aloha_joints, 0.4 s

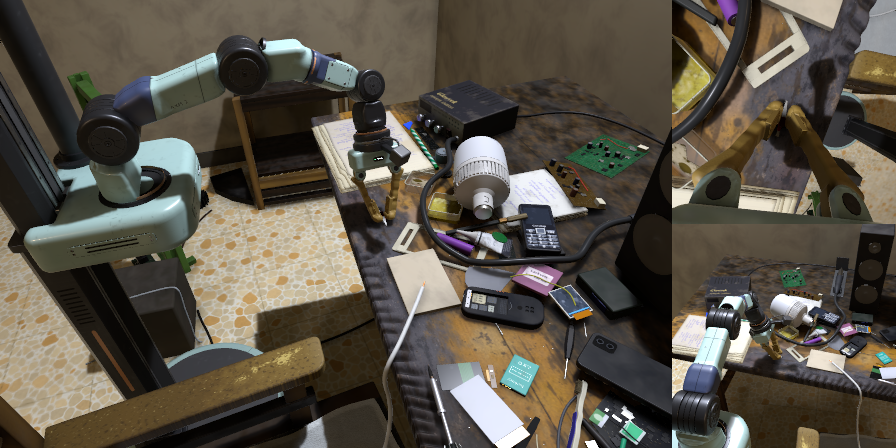R joints -5 66 52 -24 64 -77, 467 -49 17, 2 -36 -93, -100 -5 0, 6. Torso joints 636. Camera 299 -691 548, 10 76 -64, 98 -19 -8
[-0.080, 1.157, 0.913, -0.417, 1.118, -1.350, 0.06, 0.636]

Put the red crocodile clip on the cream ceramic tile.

[-0.080, 1.139, 0.915, -0.414, 1.133, -1.357, 0.06, 0.636]
